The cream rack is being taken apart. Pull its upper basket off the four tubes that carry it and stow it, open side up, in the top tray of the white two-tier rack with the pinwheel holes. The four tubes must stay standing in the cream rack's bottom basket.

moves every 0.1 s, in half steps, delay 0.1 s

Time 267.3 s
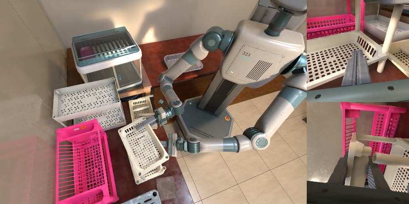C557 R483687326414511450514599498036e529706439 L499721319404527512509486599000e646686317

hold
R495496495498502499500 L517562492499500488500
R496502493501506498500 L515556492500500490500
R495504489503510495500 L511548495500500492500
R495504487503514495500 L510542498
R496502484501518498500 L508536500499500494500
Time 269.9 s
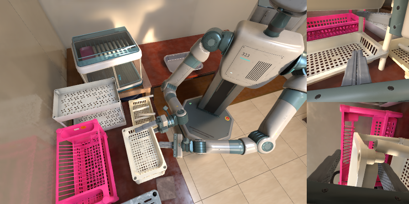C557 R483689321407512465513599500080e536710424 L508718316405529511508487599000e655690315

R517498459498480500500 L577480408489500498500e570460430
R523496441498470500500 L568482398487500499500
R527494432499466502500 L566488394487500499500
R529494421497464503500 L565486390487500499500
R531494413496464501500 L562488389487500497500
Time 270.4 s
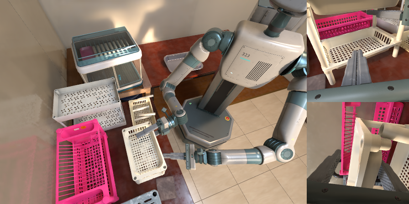C557 R486688313413511451513599500080e534708425 L523715297405531509507494600000e669684303

R529494405496468501500 L545486385489498498500
R526496399498474500500e482482451 L520488384
R523498396498480500500e491482436 L480490398496500501500
R519496397498484500500 L444498419498500500500
R514498404498488500500 L416508450
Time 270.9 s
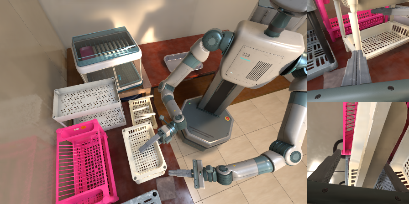C557 R492688291424509436512599501080e530705416 L526713274405532507507499600000e668680299

R513498417500490500500 L400514478
R510496430500492500500 L403518498
R509496442500494500500 L413520506
R507496453 L430520508
R507498461500496500500 L447518508
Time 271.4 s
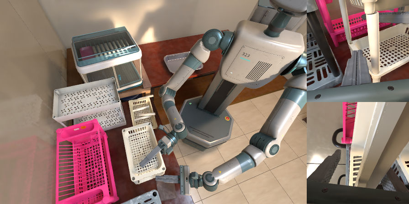C557 R493688278427509432512599501080e532703406 L509716271405532507507500600000e648677307

R504496474 L464512506
hold
R503498495
hold
hold
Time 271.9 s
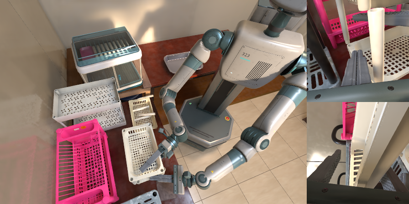C557 R493688274428509431512599501080e532702402 L503719271405532506507500600000e635673313

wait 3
R502496501 L505496503
hold
L507496503
R502496501
hold
hold
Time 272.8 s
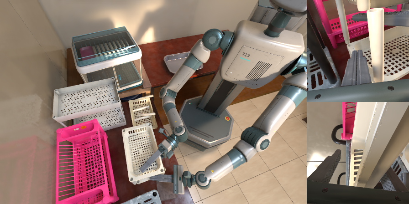C557 R493688274428509431512599501080e532702402 L503719271405532506506500600000e636673312

R500500500497504505476 L505498505
R502502500496508507500 L505502505
R502504500494510510500 L505506505
R504502499494508510500 L507510504500500498500
R502500500497506507500 L507512504
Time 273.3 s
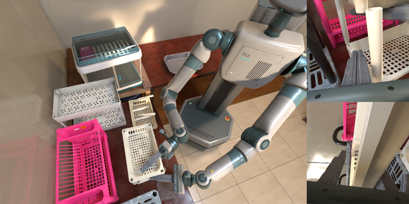C557 R493688274426506433509600499056e534703401 L503719272405532506506500600000e636673313

hold
hold
hold
hold
hold
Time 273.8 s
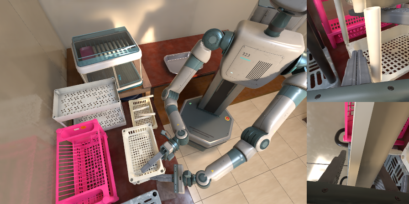C557 R493688274424503435506600498056e536704400 L504719272405531506506500600000e636674313

hold
R500500500
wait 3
R500498500500500500460 L509518502501500496500
R500498500500500500460 L511522502501500494500
R502498500500500500464
hold
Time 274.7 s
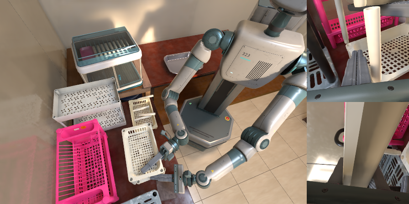C557 R493689274424503435506600497036e536704400 L504719272405531506507500600000e636674313

R502494501
R505490503500498500500
R508488508498496500500
R511488512498494500500
R514492515500492500500
R516498515500492500500
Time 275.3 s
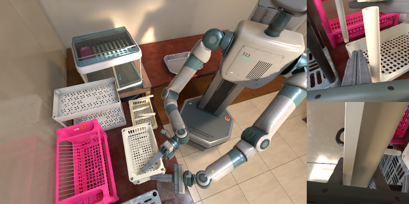C557 R494687275425502434506600496036e536704402 L504719272405531506507500600000e636674313

R513502511502492500500
R511504510
hold
hold
hold
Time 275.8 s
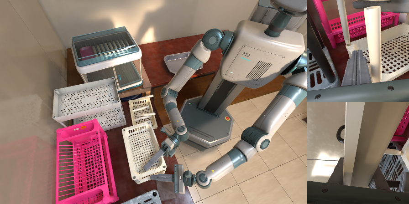C557 R496688276428502431507600496036e535704405 L504719272405531506507500600000e636674313

hold
R501502506
R501504506502498501500
R501506504
R500506502504498501500
R500506500
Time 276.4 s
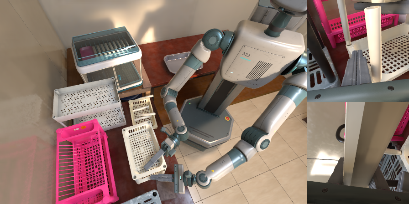C557 R497688277428503430507600497036e534704406 L504719272405531507507500600000e636674313

R499506496506500499500
R501506494
R502504489
R504504491504500499500
R504504493502500501500 L506522501
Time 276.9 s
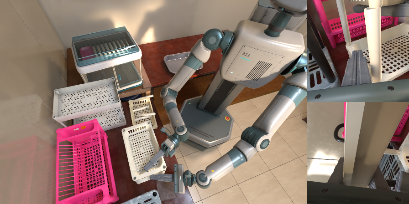C557 R497689276428505430507600500036e534704405 L504719272405531506507500600000e636674313

R503506495501500504500
R503506497499500504500
hold
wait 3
R501504498 L504516501
R501500498 L502512500499500496500
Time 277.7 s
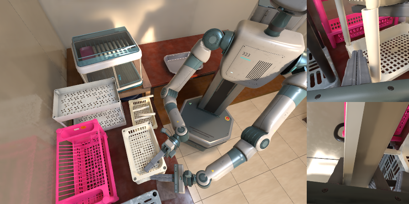C557 R497689275428505430506600500036e534704404 L504719272405531506507500600000e636674313

R501498498 L502510500
R503498495
hold
R503500495
R503504495
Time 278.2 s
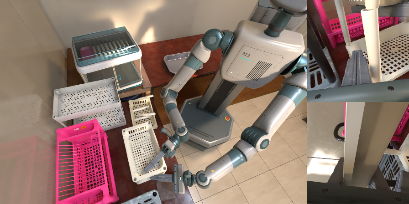C557 R497689275428505430506600501036e534704404 L504719272405531506507500600000e636674313

R501506498
R501508498497498503500
hold
hold
hold
hold
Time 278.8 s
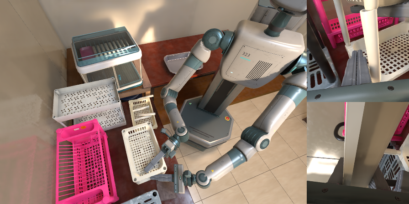C557 R497689275429504430506600501036e534704404 L504719272405532506507500600000e636673313

R501506498500500498500 L506518501501500496500
R502504500501500494500 L509526502501500494500
R501502498
R501502498501500494500 L511526502501500494500
hold
R501500498500500498500
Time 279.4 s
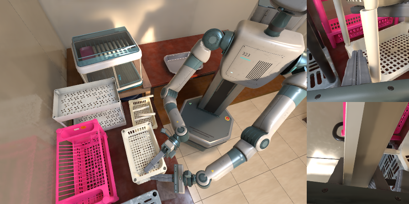C557 R497689274429507430508600501035e534704403 L504719272405531506507500600000e636673313

R501502498498498500500
R501502498499498502500
R502502500497498505500
R501504498
hold
R501504498497500505500 L506526501
hold
